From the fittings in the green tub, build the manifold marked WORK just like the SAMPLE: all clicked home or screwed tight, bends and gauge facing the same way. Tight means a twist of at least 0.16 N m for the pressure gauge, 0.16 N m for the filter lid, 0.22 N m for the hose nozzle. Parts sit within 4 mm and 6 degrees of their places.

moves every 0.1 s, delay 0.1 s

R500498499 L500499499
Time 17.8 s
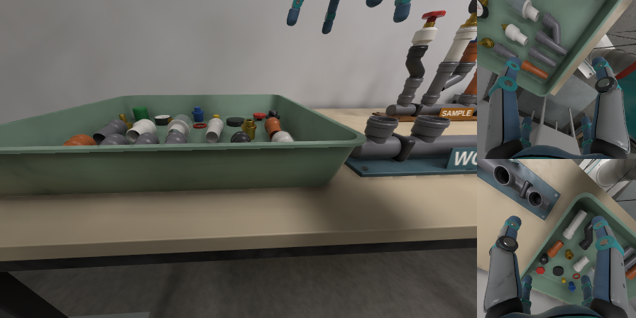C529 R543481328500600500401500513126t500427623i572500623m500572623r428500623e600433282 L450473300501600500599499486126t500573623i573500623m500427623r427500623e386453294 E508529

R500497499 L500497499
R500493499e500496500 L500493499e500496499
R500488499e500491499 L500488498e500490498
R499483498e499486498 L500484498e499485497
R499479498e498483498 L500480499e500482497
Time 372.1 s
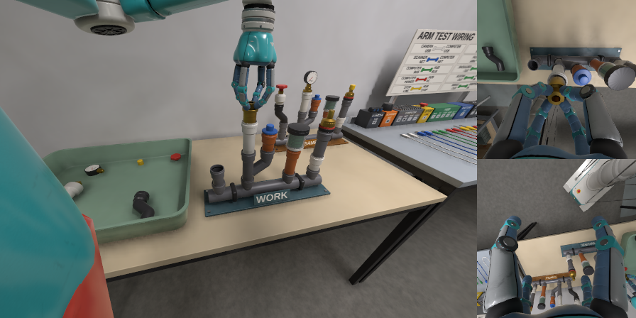C533 R593484289500600500427500568126t500427623i572500623m500572623r428500623e609438218 L512521346496600500553503585020t500516622i517500622m500482624r485500622e443477349 E543533

L499504499i470497479m501537469r527497482
L499503499i470497479m501537469r527497482
L499503499i470497479m501533473r527497482
L499505498i470498479m501532474r527497482
L499506498i470498479m501532474r527498482
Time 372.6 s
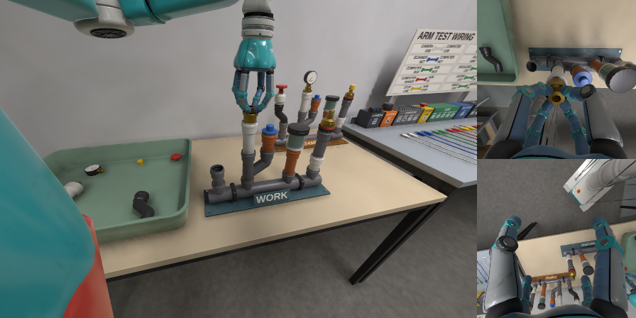C533 R593483289500600500427500568126t500427623i572500623m500572623r428500623e609438219 L513524347496600500553502585018t500516622i516500622m500485622r485500622e442478349 E543533

L498506498i470498479m501532474r527498482
L498506498i470498479m501532474r527498482
L498507498i470498479m501532474r527498482
L498508498i470498479m501531475r527498482
L498509498i470498479m501531475r527498482
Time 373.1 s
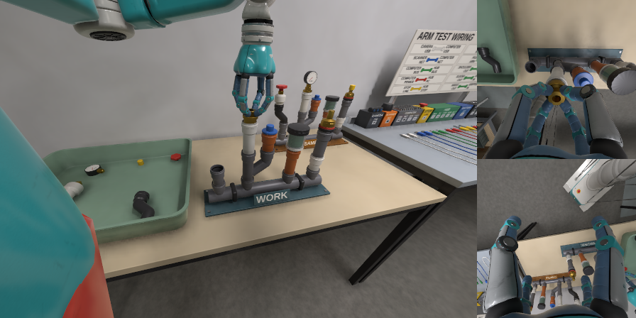C533 R593484289500600500427500568126t500427623i572500623m500572623r428500623e609438219 L513526347497600501553501585017t500516622i516500622m500485622r485500622e442480349 E543533

L498510498i470498479m501531475r527498482
L498511498t500478487m500530479r530500479
L498510498
L498509498
L498509497
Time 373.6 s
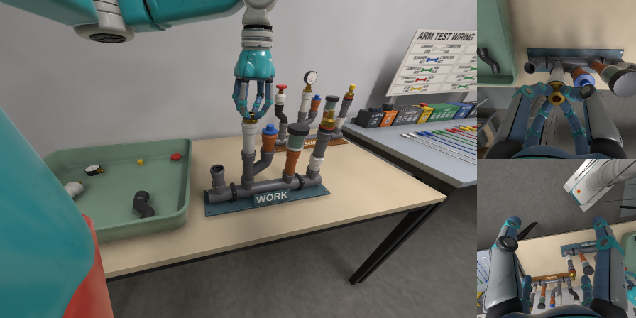C533 R593484289500600500427500568126t500427623i572500623m500572623r428500623e609438219 L513528347497600501553501585017t500516622i516500622m500485622r485500622e442480349 E543533

L498510497
L499512498
L499513498
L500499500500500500500
hold
hold
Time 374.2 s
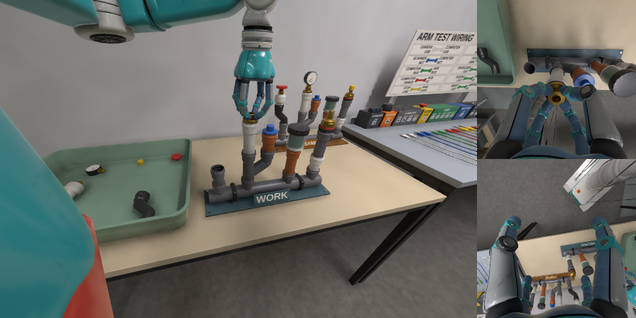C533 R593484289500600500427500568126t500427623i572500623m500572623r428500623e610438219 L513527347497600501553501585018t500516622i516500622m500485622r485500622e442480349 E543533

hold
hold
R500499500
hold
L500498500
L500497500
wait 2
L500498499t500486493i480500489m500520488r519500489
Lt500498499i496500499m500504499r504500499
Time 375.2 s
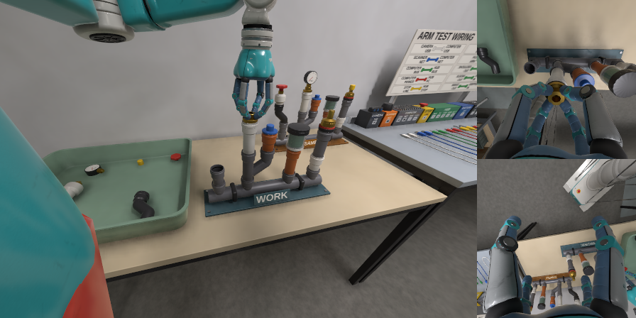C533 R593484289500600500427500568126t500427623i572500623m500572623r428500623e609438219 L513527347497600501553501585018t500516622i516500622m500485622r485500622e442480348 E543533

Lt500501500i501500500m500499500r499500500
L500497500t500502500i502500500m500498500r498500500
Lt500503499i503500499m500497499r497500499
L500495499t500506500i505500500m500493500r493500500
L500484499t500515501i515500500m500483500r484500501
L499473499t500518501i518500501m500480501r480500501
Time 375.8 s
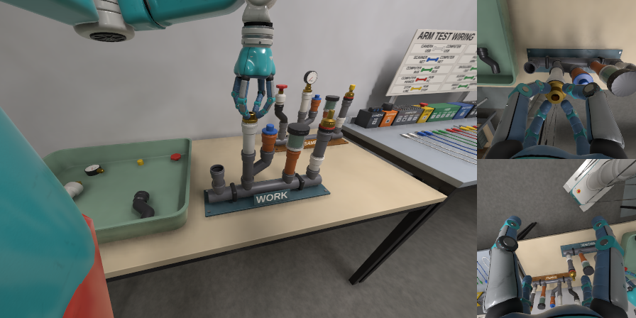C533 R593484289500600500427500568126t500427623i572500623m500572623r428500623e609438219 L513526347497600501553501585031t500522622i522500623m500478623r479500622e442480348 E543533

L499471499t500514500i515500500
L499474499t500508500i509500500m500492500e502485501
L500484499r496500500e501487501
Lr498500500
hold
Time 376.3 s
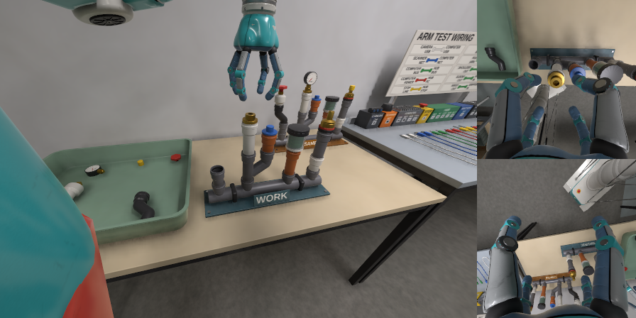C533 R594484289500600500427500568126t500427623i572500623m500572623r428500623e609438219 L513515347497600501553501585065t500539623i539500623m500461623r461500623e443473349 E543533

L499497500
hold
hold
L499499500
L499500501499498499500
L498502504499495499500
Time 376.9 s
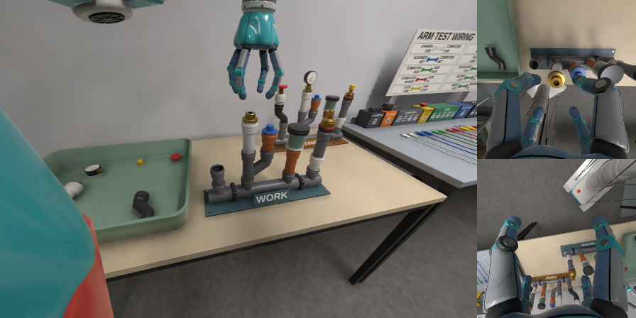C533 R593484289500600500427500568126t500427623i572500623m500572623r428500623e609438219 L513515347497600501553501585066t500540623i539500623m500461623r461500623e443473349 E543533

L497504507498493498500e495509499
L495506511497490497500e491514498
L493509514496486497500e490514498
L490512518495482497500e488516497
R499498499 L486515522494479496500e483520495
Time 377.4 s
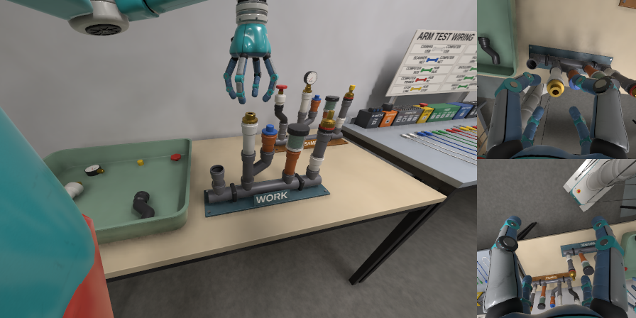C533 R594484289500600500427500568126t500427623i572500623m500572623r428500623e609438219 L511519353502600495535504594066t500540623i539500623m500461623r461500623e438479348 E543533

L482517525494477496500e481518494
L476520528494474497500e478520492
L470523530494471497500e476521490
L463526532494469498500e473521488
L454527533494467499500e471520486
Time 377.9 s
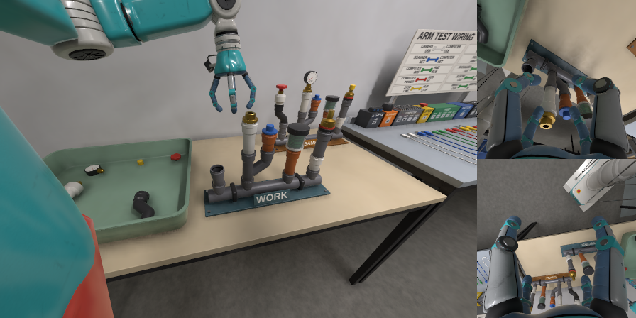C533 R593484289500600500427500568126t500427623i572500623m500572623r428500623e609438219 L500530366512598486494514599066t500540623i539500623m500461623r461500623e428488345 E543533

L446529531494465500500e470519484
L438530530494464501500e468516481
L430530527495464503500e468514480
L423529523495463504500e467511478
L417527517496463504500e467508477
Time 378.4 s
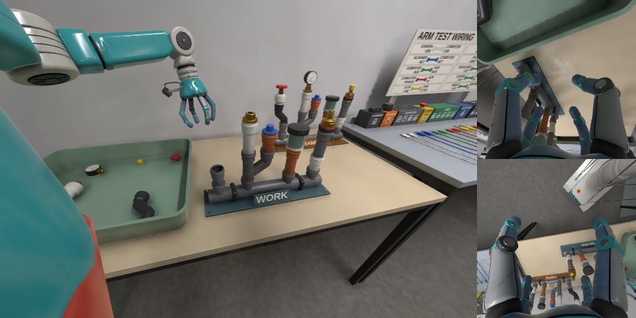C533 R593484289500600500427500568126t500427623i572500623m500572623r428500623e609438219 L470546383520597486435524572066t500540623i539500623m500461623r461500623e412498336 E543533

L413524512497464505500e468505476
L410520506497465507500e470502476
L410516501498466507500e471499476
L411511496499467507500e473497477
L415507491499470508500e476495478
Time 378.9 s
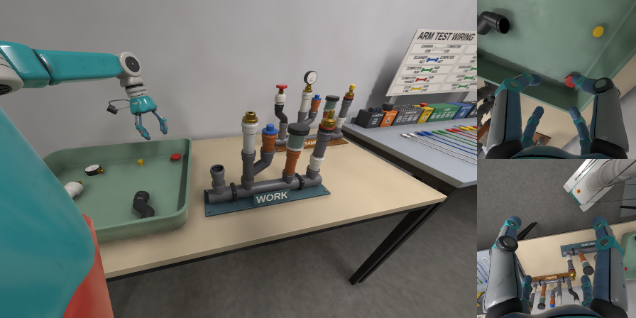C533 R593484289500600500427500568126t500427623i572500623m500572623r428500623e609438219 L418560389518598493402518507066t500540623i539500623m500461623r461500623e392500320 E543533

L419503488499472508500e479493481
L426499486500475507500e481492482
L434496485501478507500e483492483
L442494484501481507500e485492485
L452493485500484505500e489493488
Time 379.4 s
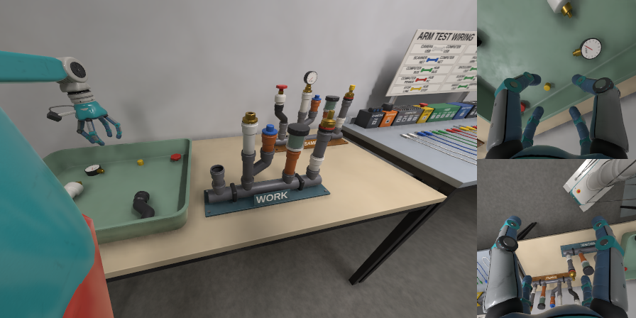C533 R593484289500600500427500568126t500427623i572500623m500572623r428500623e609438219 L377561382506600499409505460066t500540623i539500623m500461623r461500623e382496311 E543533

L462493488500487504500
L471494490501491504500
L481495493501494503500
L491497496
hold
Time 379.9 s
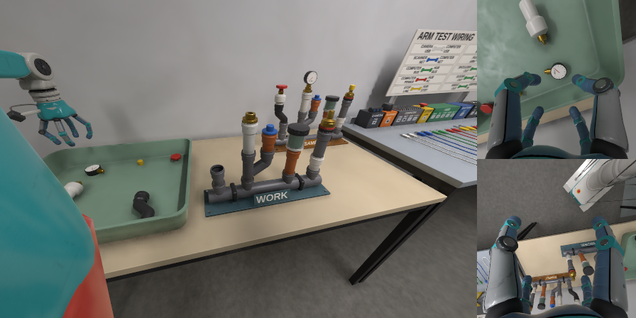C533 R593484289500600500427500568126t500427623i572500623m500572623r428500623e609438219 L361559377500600500417500444066t500540623i539500623m500461623r461500623e379494307 E543533

hold
hold
hold
R500500499 L500500500
R500506500e500509500 L500506500e501512500
R500515500e500518501 L500515499e502523500
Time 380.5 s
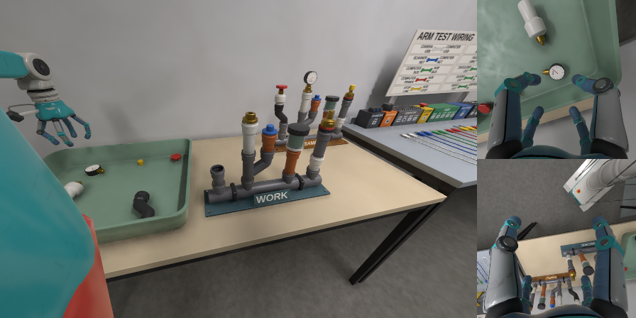C533 R594484289500600500427500568126t500427623i572500623m500572623r428500623e610438219 L361559377500600500418500443066t500540623i539500623m500461623r461500623e380494308 E543533

R499522500e501523501 L500522499e502527500
R499524499e502523500 L499524500e503527501
R500522499e502523500 L499523499e503526501
R500518499e501520500 L500518500e502522501
R499516500e501519500 L500516500e501520500
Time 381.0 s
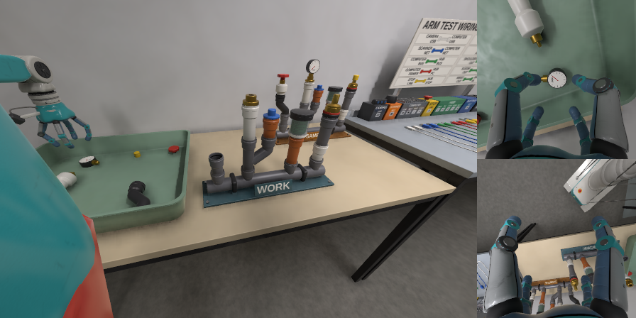C533 R593486289500600500427500568126t500427623i572500623m500572623r428500623e610439219 L360561376500600500418500443066t500540623i539500623m500461623r461500623e381497308 E543533

R499512499e500517500 L500513500e500519499
Re499510500 Le499513499
hold
hold
hold
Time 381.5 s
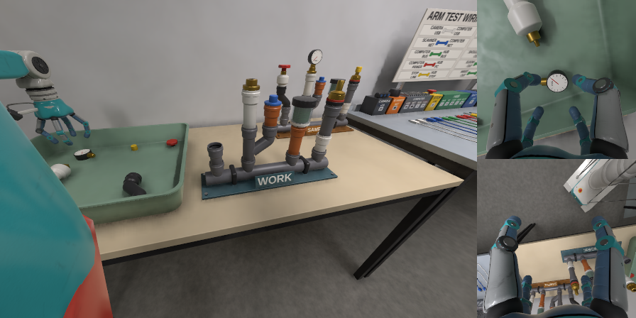C533 R593483289500600500427500568126t500427623i572500623m500572623r428500623e610438219 L361558376500600500418500443066t500540623i539500623m500461623r461500623e381497307 E543533

hold
R500499500 L499511502500498500500
L498523505500497500500
L498530506500497500500
L499531504
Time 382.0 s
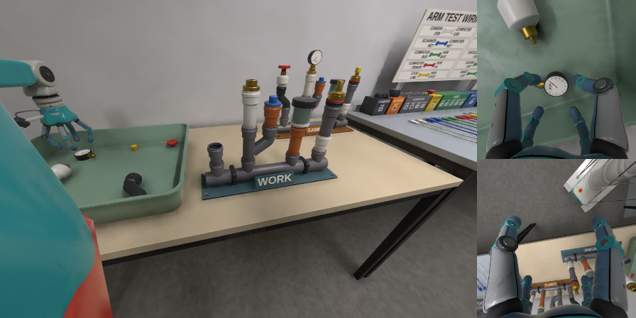C533 R593483289500600500427500568126t500427623i572500623m500572623r428500623e610438219 L360565378500600500419500441066t500540623i539500623m500461623r461500623e383499310 E543533

L499526501
L499519500
L499510500
hold
hold
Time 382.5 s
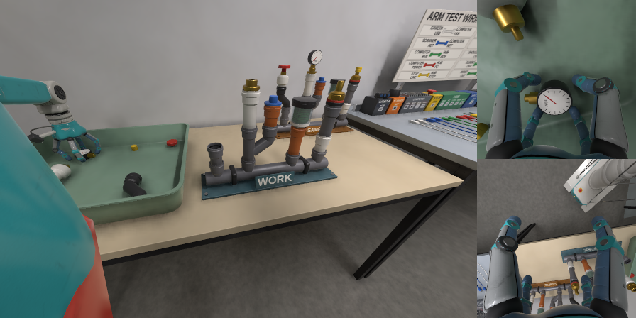C533 R593483289500600500427500568126t500427623i572500623m500572623r428500623e610438219 L360577378500600500420500440066t500540623i539500623m500461623r461500623e390503316 E543533

hold
Lt500495500i495500500m500505500r505500500
hold
Lt500495500i495500500m500505500r505500500
Lt500495500i495500500m500505500r505500500
Lt500495500i495500500m500505500r505500500
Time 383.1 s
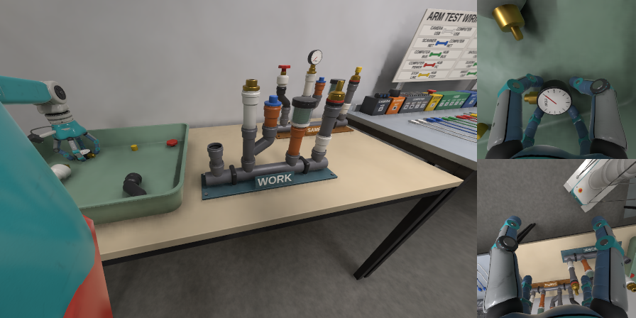C533 R593483289500600500427500568126t500427623i572500623m500572623r428500623e610438219 L360576378500600500420500440056t500534623i535500623m500465623r465500623e390503316 E543533

Lt500495500i495500500m500505500r505500500
Lt500495500i495500500m500505500r505500500
Lt500495500i501500500m500502500r505500500
Lt500499500i501500500m500500499r505500500
Lt500490496i486500495m500514495r513500495
Lt500481491i472500488m500528487r525500488
Lt500474487i464500481m500537480r534500480
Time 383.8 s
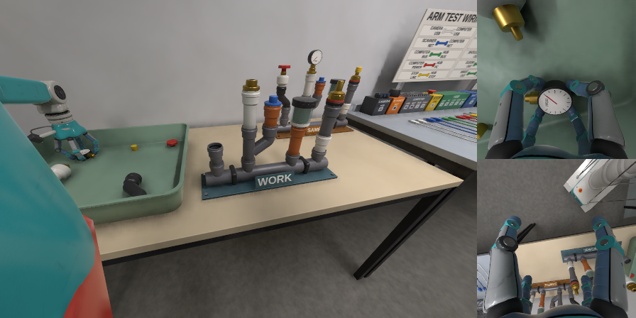C533 R593483289500600500427500568126t500427623i572500623m500572623r428500623e610438219 L360576378500600500420500440046t500528623i531500623m500469623r472500623e390503315 E543533

Lm500536481r533500481
Li466500482
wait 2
R500496499 L500496500
R499489499e500492500 L500490500e501492501
R499481499e499483500 L500481500e502484501
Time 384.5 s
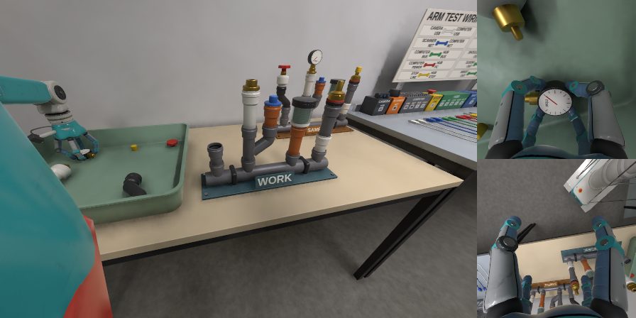C533 R593483289500600500427500568126t500427623i572500623m500572623r428500623e610438219 L360576378500600500420500440043t500527623i529500622m500471622r473500623e390503315 E543533

R499475500e499477500 L500474499e500479499
R500472499e498477500 L500472498e498478497
R500473499e498477500 L499473499e499478499
R500477500e499479500 L499476500e500479500
R500481500e500481500 L500481500e502481502
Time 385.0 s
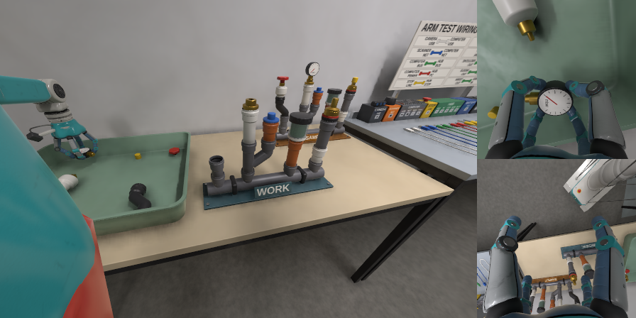C533 R593482289500600500427500568126t500427623i572500623m500572623r428500623e610438219 L360575379500600500420500440043t500527623i529500622m500471622r473500623e390504315 E543533

R500488500e501486500 L500488499e505485503
L500495499e503493502
R499499499
hold
hold
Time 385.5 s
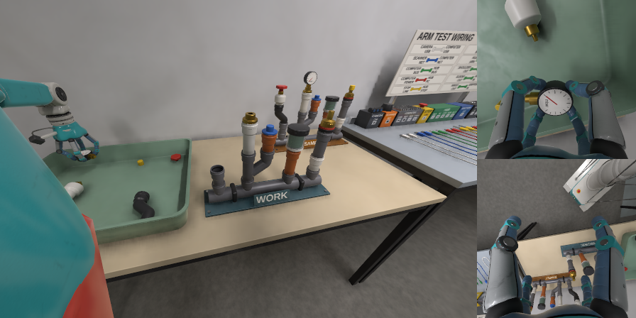C533 R593484289500600500427500568126t500427623i572500623m500572623r428500623e610439219 L360577378500600500420500440043t500527623i529500622m500471622r473500623e391505316 E543533

hold
L504491502504501501500
L510485504508503502500
L514485504513506503500
L517487505516507504500
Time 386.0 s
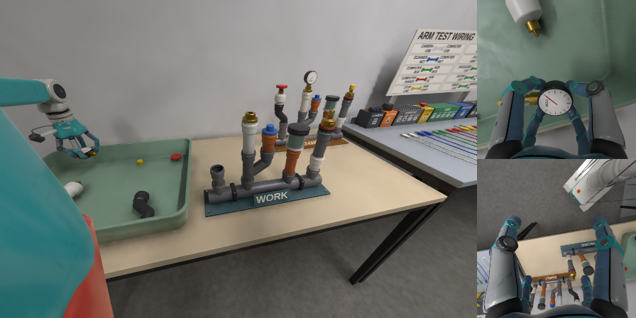C533 R593484289500600500427500568126t500427623i572500623m500572623r428500623e610439219 L363573380498600508418503443043t500527623i529500622m500471622r473500622e385507306 E543533

L520488505517507504500
L523488505517507504500
L526488505517506505500
L528487505518506505500
L530486504518506505500e501516475
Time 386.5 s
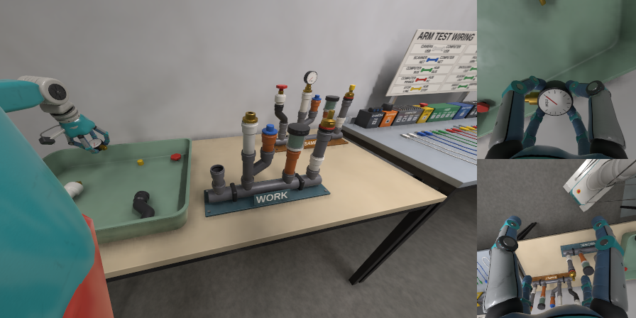C533 R593484289500600500427500568126t500427623i572500623m500572623r428500623e610439219 L373568383492593536412510454043t500527623i529500622m500471622r473500622e380511292 E543533

L532485503517505506500
L535484502517504507500
L538483501517504507500
L541482499517504507500
L544480498517503508500
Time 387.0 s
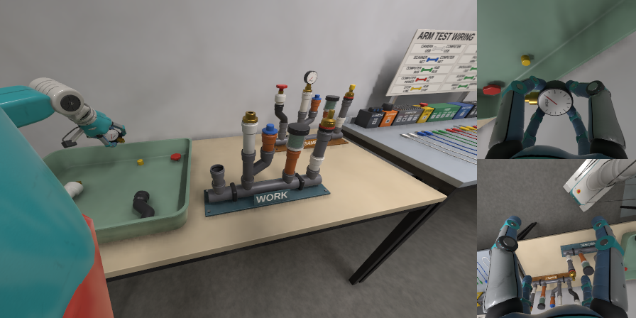C533 R593484289500600500427500568126t500427623i572500623m500572623r428500623e610439219 L393559386485573567406511467043t500527623i529500622m500471622r473500622e384522279 E543533

L546479497517502509500e526529489
L548478496517502509500e531529491
L549477494515501509500
L548477492514500509500i466499482m500535482r532499481
L548477491513500510500i466499482r532499481
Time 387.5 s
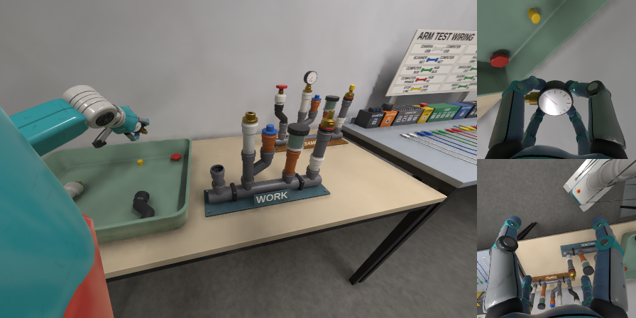C533 R593484289500600500427500568126t500427623i572500623m500572623r428500623e610439219 L416549385479549584404505472043t500527623i529500622m500471622r473500622e396534275 E543533

L548477490512500510500i466499482r532499481
L548476488510499510500i466499482r532499481
L547476487509498510500i466499482r532499481
L547476486508498510500i466499482r532499481
L547477485507499510500i466499482r532498481
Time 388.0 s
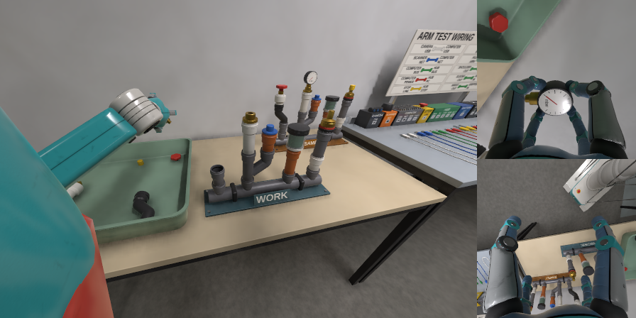C533 R593484289500600500427500568126t500427623i572500623m500572623r428500623e610439219 L444536378469525592405492471043t500527623i529500622m500471622r473500622e418546277 E543533

L546477484506499510500i466499482r532498481
L545477483505498511500i466498482r532498481
L545476482504498511500i466498482r532498481
L545477481504498511500i466498482r532498481
L545477480503498511500i466498482r532498481
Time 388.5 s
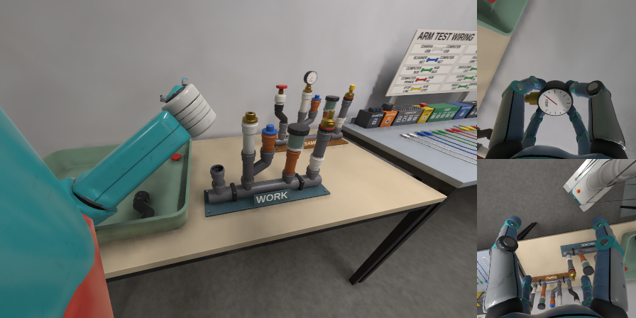C533 R593484289500600500427500568126t500427623i572500623m500572623r428500623e610439219 L467525370464511593408478467043t500527623i529500622m500471622r473500622e434549281 E543533

L545477479501498512500i466498482r532498481e539499511
L544477478500498513500i466498482r532498481e539497510
L543478477499498513500i466498482r532498481e540495507
L543478477498498513500i466498482r532498481
L542479477497498514500i466498482r532498481
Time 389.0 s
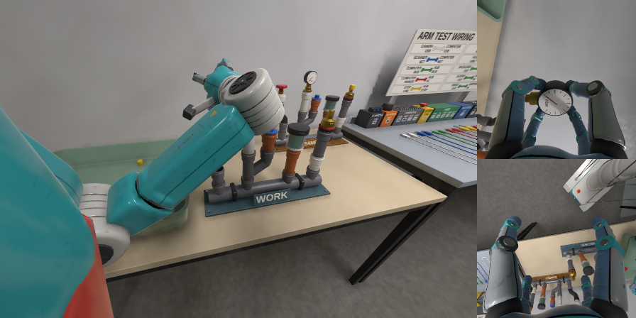C533 R593484289500600500427500568126t500427623i572500623m500572623r428500623e610439219 L492513359459501591417458464043t500527623i529500622m500471622r473500622e455548286 E543533

L537482478495499514500i466498482r532498481
L531486480494500514500i466498482r532498481
L521493485494500513500i466498482r532498481
L513499491494500511500i466498482r532498481
L506501496496500506500i466498482r532498481
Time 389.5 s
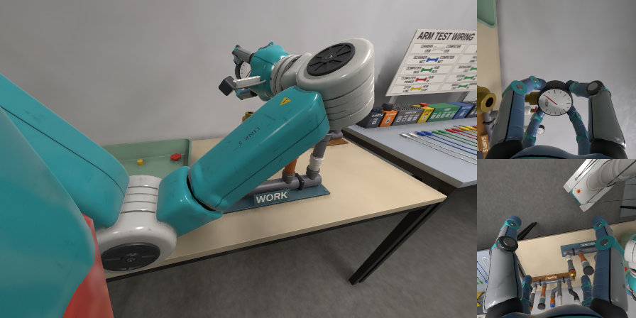C533 R593484289500600500427500568126t500427623i572500623m500572623r428500623e610439219 L510506348458499591432435468043t500527623i529500622m500471622r473500622e472544285 E543533

L502500498i466498482r532498481
L500499499500500501500i466498482r532498481
Li466498482r532498481
L499498499500500500500i466498482r532498481
Li466498482r532498481
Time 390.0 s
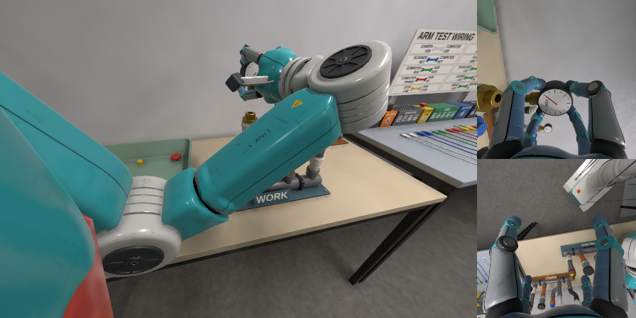C533 R593484289500600500427500568126t500427623i572500623m500572623r428500623e610439219 L512507347458500591436429470043t500527623i529500622m500471622r473500622e474543284 E543533

Li466498482r532498481
Li466498482r532498481
L499499500i466498482r532498481
L499502500i466498482r532498481
L499503499499501499500i466498482r532498481
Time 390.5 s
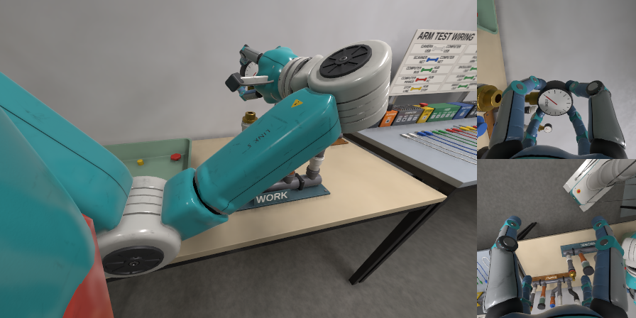C533 R593484289500600500427500568126t500427623i572500623m500572623r428500623e610439219 L512507347458500591436429470043t500527623i529500622m500471622r473500622e474543284 E543533

L499503499i466498482r532498481
L499503499499501500500i466498482r532498481
L499504499499501500500i466498482r532498481
L499503499i466498482r532497481
L499503499i466497482r532497481
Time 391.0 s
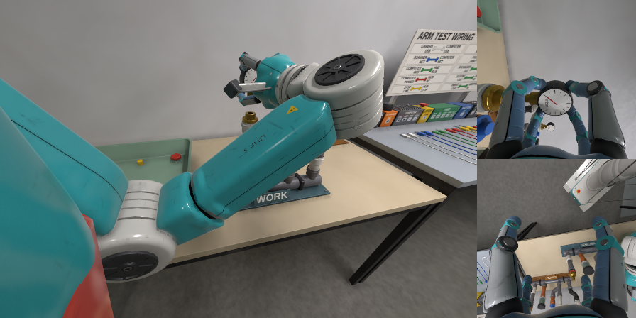C533 R593484289500600500427500568126t500427623i572500623m500572623r428500623e610439219 L512510347460502591435429473043t500527623i529500622m500471622r473500622e472544283 E543533

L499504499i466497482r532497481
L499504499i466497482r532497481
L500503499i466497482r532497481
L500503499i466497482r532497481
L499504500i466497482r532497481
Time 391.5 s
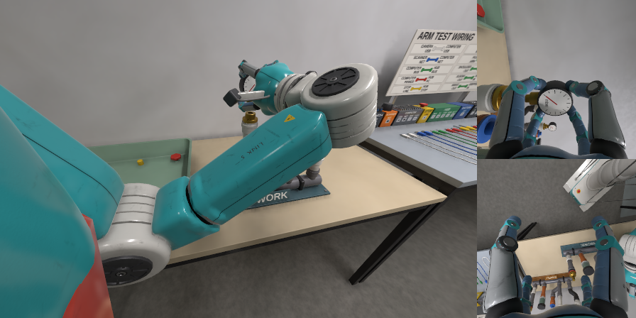C533 R593484289500600500427500568126t500427623i572500623m500572623r428500623e610439219 L512513347460502592435429473043t500527623i529500622m500471622r473500622e471545282 E543533

L499504500i466497482r532497481
L499504499i466497482r532497481
L500503499i466497482r532497481
L500503499i466497482r532497481
L499504500t500475487i466497482r532497481
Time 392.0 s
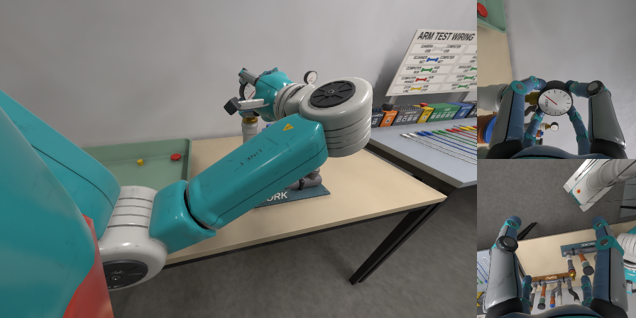C533 R593484289500600500427500568126t500427623i572500623m500572623r428500623e610439219 L512516347460502591435429473043t500527623i529500622m500471622r473500622e470545281 E543533

L499504500i466497482r532497481
L499503499i466497482r532497481
L500504499i466497482r532497481
L500499500500500500500i466497482m500534482r532497481
Lt500475487i467497482r533497481
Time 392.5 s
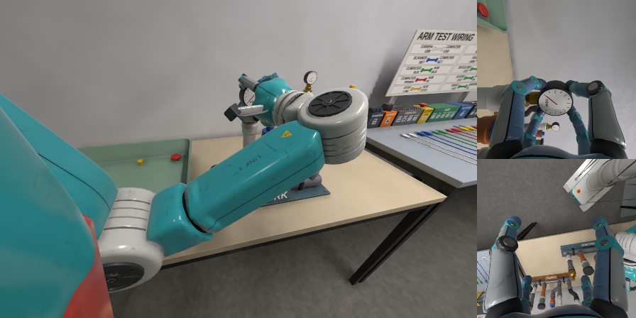C533 R593484289500600500427500568126t500427623i572500623m500572623r428500623e610439219 L512518347460501591435429472043t500527623i529500622m500471622r473500622e469546281 E543533

Li466497482r532497481
Li466497482r532497481
Li466497482r532497481
Li466497482r532497481
Lt500476488i468498484m499533484r531498483
Lt500488495i483498494m500517494r516498493
Lt500501500i500500501m500501500r500500501
